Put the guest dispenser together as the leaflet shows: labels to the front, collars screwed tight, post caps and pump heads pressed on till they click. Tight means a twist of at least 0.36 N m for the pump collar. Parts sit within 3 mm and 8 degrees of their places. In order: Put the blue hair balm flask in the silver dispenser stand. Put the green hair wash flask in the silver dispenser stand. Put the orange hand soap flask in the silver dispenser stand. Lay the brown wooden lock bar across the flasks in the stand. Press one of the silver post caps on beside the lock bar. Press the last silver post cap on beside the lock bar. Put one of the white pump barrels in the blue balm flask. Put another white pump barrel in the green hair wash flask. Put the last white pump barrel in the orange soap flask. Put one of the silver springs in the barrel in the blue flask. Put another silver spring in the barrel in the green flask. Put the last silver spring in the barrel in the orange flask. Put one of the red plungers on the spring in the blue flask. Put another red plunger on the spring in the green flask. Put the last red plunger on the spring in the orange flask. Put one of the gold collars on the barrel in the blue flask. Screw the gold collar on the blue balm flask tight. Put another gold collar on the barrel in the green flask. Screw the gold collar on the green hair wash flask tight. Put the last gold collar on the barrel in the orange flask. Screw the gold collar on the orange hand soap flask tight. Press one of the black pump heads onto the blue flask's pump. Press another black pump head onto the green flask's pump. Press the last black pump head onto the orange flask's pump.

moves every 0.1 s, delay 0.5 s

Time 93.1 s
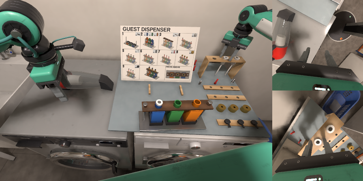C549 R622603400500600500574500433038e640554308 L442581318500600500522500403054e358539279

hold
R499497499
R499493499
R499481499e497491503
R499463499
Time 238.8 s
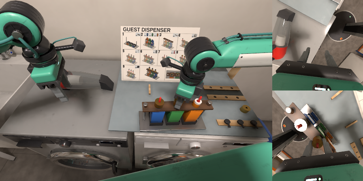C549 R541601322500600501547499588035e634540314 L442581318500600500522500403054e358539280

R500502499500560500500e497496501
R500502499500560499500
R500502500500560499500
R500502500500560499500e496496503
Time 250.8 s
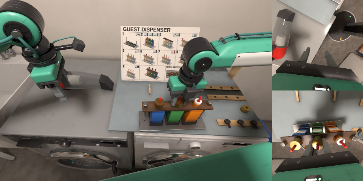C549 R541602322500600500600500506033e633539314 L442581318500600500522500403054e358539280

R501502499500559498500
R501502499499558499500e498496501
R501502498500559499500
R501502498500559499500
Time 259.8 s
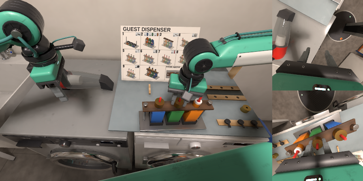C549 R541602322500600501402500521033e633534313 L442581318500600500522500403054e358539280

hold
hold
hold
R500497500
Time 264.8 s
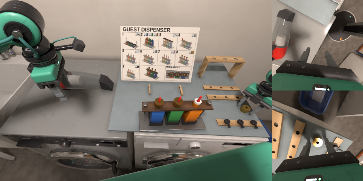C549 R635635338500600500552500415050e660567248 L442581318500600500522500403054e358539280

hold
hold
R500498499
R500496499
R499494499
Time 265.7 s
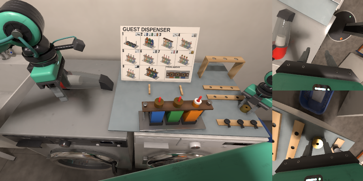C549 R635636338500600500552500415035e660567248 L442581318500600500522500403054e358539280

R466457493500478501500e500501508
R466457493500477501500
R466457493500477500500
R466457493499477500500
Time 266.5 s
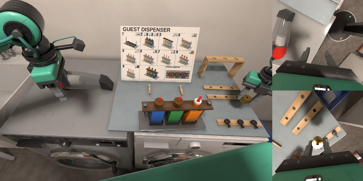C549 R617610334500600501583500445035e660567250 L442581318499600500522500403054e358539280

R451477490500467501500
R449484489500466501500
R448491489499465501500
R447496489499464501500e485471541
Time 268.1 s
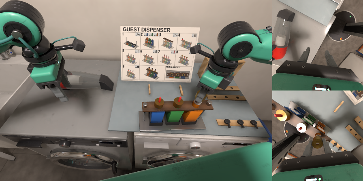C549 R559593322500600500568500573035e648543294 L442581318499600500522500403054e358539280

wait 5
R501501499
R502502500
R502504500
R501505499
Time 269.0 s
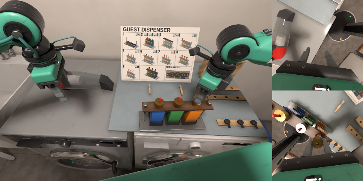C549 R559594322500600500569500573035e648543294 L442581318500600500522500403054e358539280

R500505498
R499503499
R499501499
R500500499
hold
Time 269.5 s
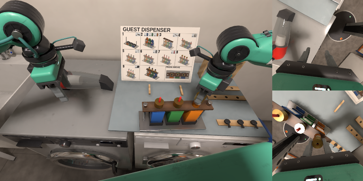C549 R560595323499600500569500573035e648544293 L442581318500600500522500403054e358539280

hold
R499501499
R498502499
R499504499
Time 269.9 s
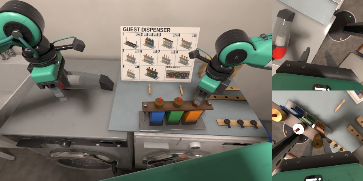C549 R560597323500600500569500573035e649545293 L442581318500600500522500403054e358539280

R499505498
R500505498
R500504499
R500502499
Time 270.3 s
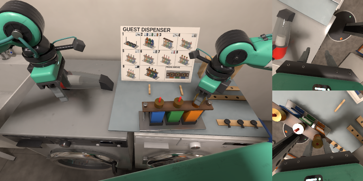C549 R560597323500600500569500573035e649545293 L442581318500600500522500403054e358539280

hold
hold
R499501499
R499503499
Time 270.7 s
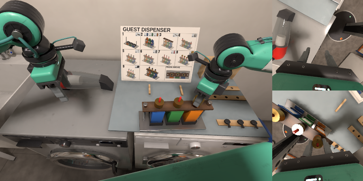C549 R560599323500600500569500573035e649545293 L442581318500600500522500403054e358539280

R500503499
hold
hold
R500502499500504500500e499497501
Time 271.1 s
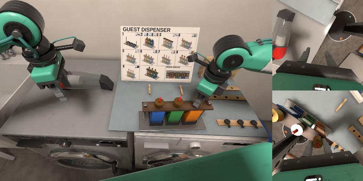C549 R560600323499600500569500573035e649546293 L442581318500600500522500403054e358539280

R500502499500523500500e499497501
R500502498500545500500
R500502498500557500500
R500502499500559499500e498497503
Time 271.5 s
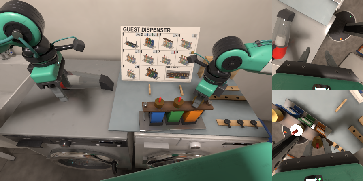C549 R560601323500600501569500573035e649546294 L442581318500600500522500403054e358539280

R499502499499559499500
R500502499500559499500
R500502499500559499500e499499503
R500502499500559499500
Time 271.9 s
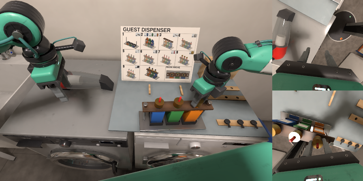C549 R560601323500600501593500537035e649545294 L442581318500600500522500403054e358539280

R500502499500559499500e497496504
R501502498500559499500
R501502498499559499500
R501502498499559499500e498499503
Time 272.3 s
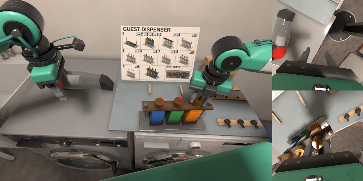C549 R560601323500600501589500455035e648544294 L442581318500600500522500403054e358539280

R501502498499559499500
R501502498499559499500e497496503
R501502498499559499500
R501502498499559499500
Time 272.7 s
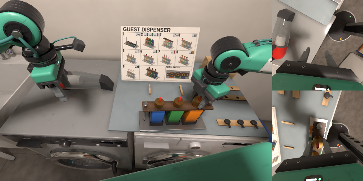C549 R559601323500600501525501403035e648544294 L442581318500600500522500403054e358539280

R501502498499559500500
R501502498499559500500e500498500
R501502498499559500500
R501502498499559500500
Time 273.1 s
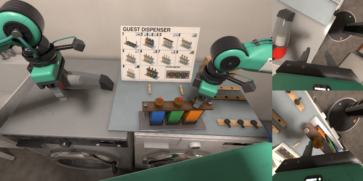C549 R559601323501600501443501418035e648543295 L442581318500600500522500403054e358539280

R501502498499559500500
R501502498499559499500e499498501
R501502497499559499500
R501502497500559499500
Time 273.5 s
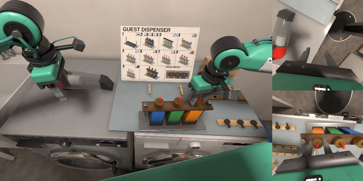C549 R559601323500600500401500488034e648543294 L442581318500600500522500403054e358539280

R501502497500559499500e498497501
R500502497499555499500
R500501498499536499500
hold
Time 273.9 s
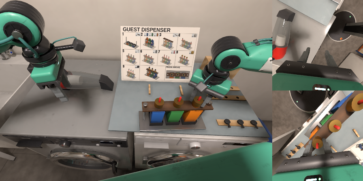C549 R560601323500600500425500567034e648543294 L442581318500600500522500403054e358539280

hold
hold
R500500498499501500514
R500499498499497500512
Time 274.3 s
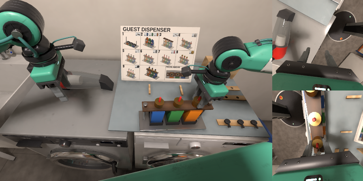C549 R560601323499600501495499600034e648542293 L442581318500600500522500403054e358539280

R500499498499477499500
R499498498500456499500
R499499498500446500500e498498503
R499499499500444500500
R499499499500444501500
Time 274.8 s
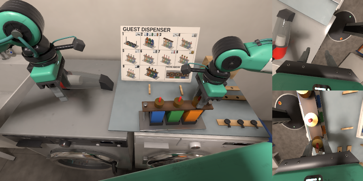C549 R560601323499600501501499600036e648542293 L442581318500600500522500403054e358539280

R500499499500444501500
R500499499500444501500e499500501
R500499499500444500500
R499499499501444500500
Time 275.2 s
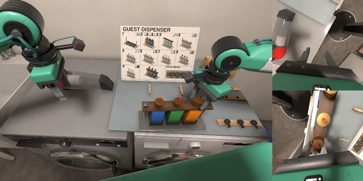C549 R560601323500600500451500587046e648542294 L442581318500600500522500403054e358539280

R500500499500443500500e499499502
R500499499500443501500
R500499499500444501500
R500499498500444500500
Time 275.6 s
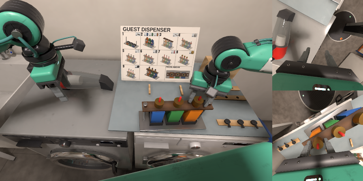C549 R560601323500600500403500523046e648543294 L442581318500600500522500403054e358539280

R500499499500444500500e499498502
R499499499500444501500
R499499499501444501500
R500500498501444500500
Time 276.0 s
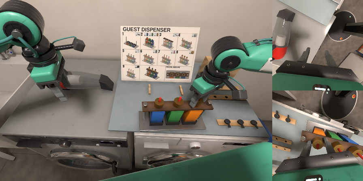C549 R560601323500600500417500444046e648543294 L442581318500600500522500403054e358539280

R500500499500443500500e500499502
R499499499500443500500
R499499499500444501500
R500499499500444501500e500500500
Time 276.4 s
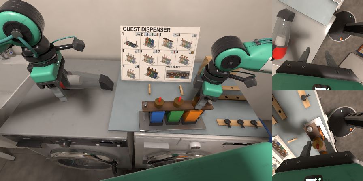C549 R560601323500600500484500401046e648543294 L442581318500600500522500403054e358539280

R500499499500448500500
R500499499501466500500
hold
hold
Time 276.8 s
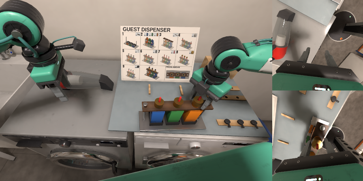C549 R560601323500600500562500422046e648544294 L442581318500600500522500403054e358539280

hold
R499499499500500500460
R499499499500500500460
R499499499500500500460
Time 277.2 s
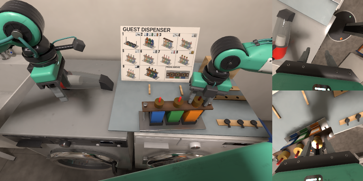C549 R560601323501600500598500479046e648544294 L442581318500600500522500403054e358539280

R500499499500500500490
R500500499500512500490
R499501499500534500490
R499502499500551499500e498496503
R500502500500556499500
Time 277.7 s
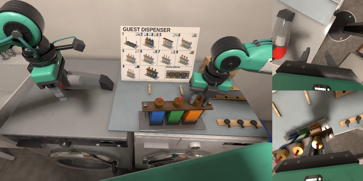C549 R560601323500600500598500481033e648545294 L442581318500600500522500403054e358539280

R500502500500557500500
R500502499500557500500
R500502499500557499500e499498502
R500502499500557499500
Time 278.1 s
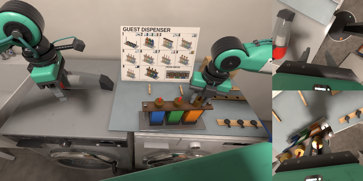C549 R560601323500600500592500460033e648545294 L442581318500600500522500403054e358539280

R501502499500557499500
R501502499500557499500e498497502
R501502499499557499500
R501502499499557499500
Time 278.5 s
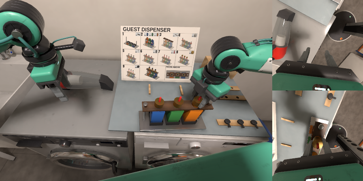C549 R559601323500600500534500406033e648544295 L442581318500600500522500403054e358539280

R501502498499557499500
R501502498499557499500e498496502
R500502498499557499500
R500502498499557499500
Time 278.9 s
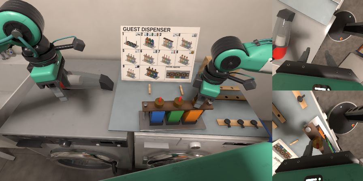C549 R559601323499600501454500411033e648543294 L442581318500600500522500403054e358539280

R500502498499557499500
R500502498499557500500
R500502498499557500500e499497501
R500502498499557500500
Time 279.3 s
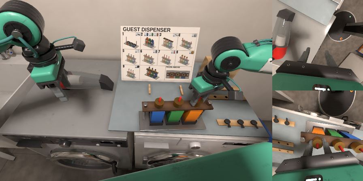C549 R559601323500600501404500473033e648543294 L442581318500600500522500403054e358539280

R500502498499557500500
R500502498499557500500
R500502498499545500500e499498501
R499502498499523500500
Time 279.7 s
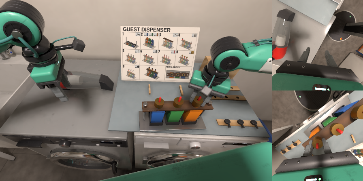C549 R559601323500600501415500553033e648543294 L442581318500600500522500403054e358539280

hold
hold
hold
R500500499499500500514
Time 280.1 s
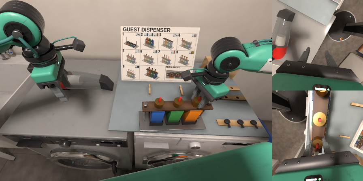C549 R560602323500600501481499598033e648543294 L442581318500600500522500403054e358539280

R500499499499496500513
R499499498499476500500
R499499498500455501500
R499499498500444501500e501500500
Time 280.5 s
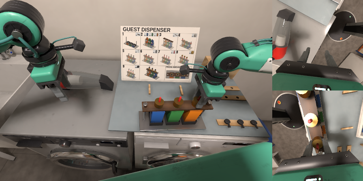C549 R560602323500600501501499600033e648542294 L442581318500600500522500403054e358539280

R500499499500442501500
R500499499500442500500
R500499499500442500500
R500499499500442500500e500498501
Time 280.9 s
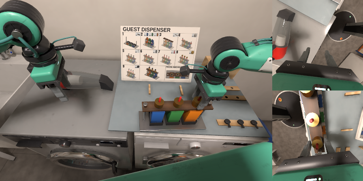C549 R560602323501600500487500599046e648542294 L442581318500600500522500403054e358539280

R500499499500442501500
R499499499500442501500
R499500498500441500500
R500499499500441500500e498498503
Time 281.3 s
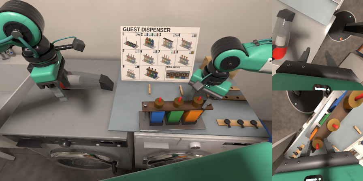C549 R560602323500600500418500557046e648543294 L442581318500600500522500403054e358539280

R500499499500442500500
R500499499500442501500
R500500498500442501500
R500499499501442500500e498499502
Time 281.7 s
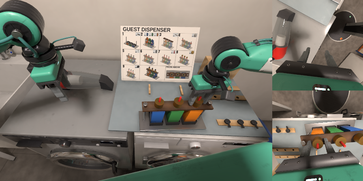C549 R560601323500600500403500476046e648543294 L442581318500600500522500403054e358539280

R499499499501441500500
R499499499500441501500
R500499499500442501500e498500501
R500499499500442500500
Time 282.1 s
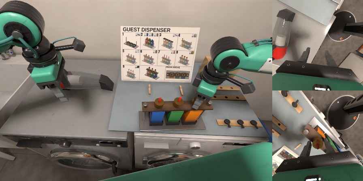C549 R560602323500600500454500411046e648544294 L442581318500600500522500403054e358539280

R500499499501442500500
R500500499500442501500
R500500499500446501500e500500500
R499499499500465500500
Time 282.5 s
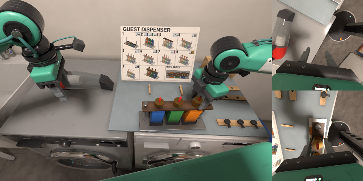C549 R559601323500600500537500407046e648544294 L442581318500600500522500403054e358539280

hold
R499499498500498500500
R500499499
hold
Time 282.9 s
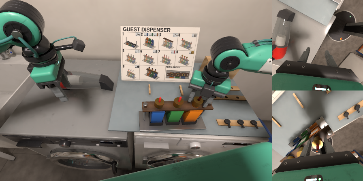C549 R560602323500600500594500467046e648545294 L442581318500600500522500403054e358539280

R500499499500500500460
R500499499500500500460
R499499499500500500460
R499499499501500500490
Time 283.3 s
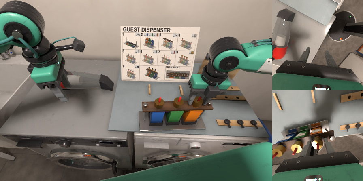C549 R559602323501600500600499497046e648545295 L442581318500600500522500403054e358539280

R500499499501504500490
R500500499500524500490
R499502499500545500500
R499502499500556499500e499497502
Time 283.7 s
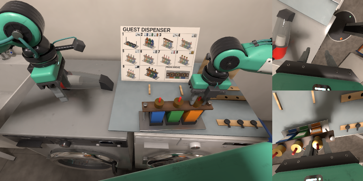C549 R560602323500600500600500497033e648545295 L442581318500600500522500403054e358539280

R500502499500558499500
R500502499500559499500
R500502498500559499500e500499501
R500502498500559499500
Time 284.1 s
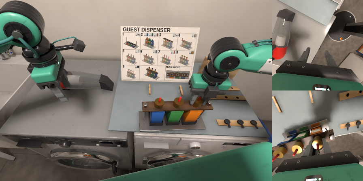C549 R560602323500600500599500483033e648545295 L442581318500600500522500403054e358539280

R500502498500558499500
R500502498500558499500e498497502
R500502498499559499500
R500502498499559499500
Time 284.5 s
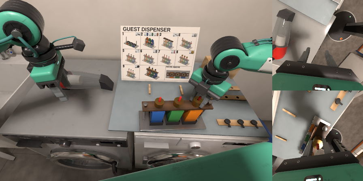C549 R559601323500600500554500416033e648544295 L442581318500600500522500403054e358539280

R500502498499558499500
R500502498499558499500e499498503
R500502498498559499500
R500502497498559499500
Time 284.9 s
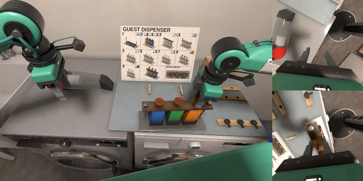C549 R559602323499600501473501404033e648544294 L442581318500600500522500403054e358539280

R500502497499558499500e498498503
R500502498499558500500
R500502498499558500500e497496502
R499502498499559500500
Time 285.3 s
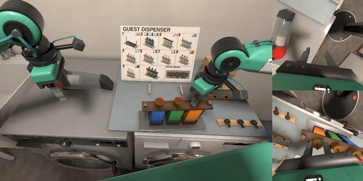C549 R559602323500600501410500457033e648544294 L442581318500600500522500403054e358539280

R499502498499559500500
R499502498499558500500
R499502498499554500500e499498502
R499502498499535500500
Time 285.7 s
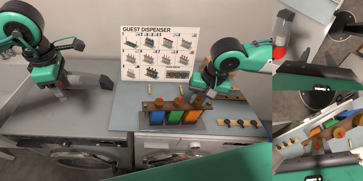C549 R559602323500600501408500540033e648543294 L442581318500600500522500403054e358539280

hold
hold
hold
R500500498499500501515
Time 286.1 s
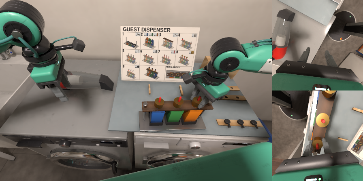C549 R559602323500600501470499595033e648543295 L442581318500600500522500403054e358539280

R500499499499496501513
R500499498499476500500
R499499498499455500500
R499499498500445500500e499499502
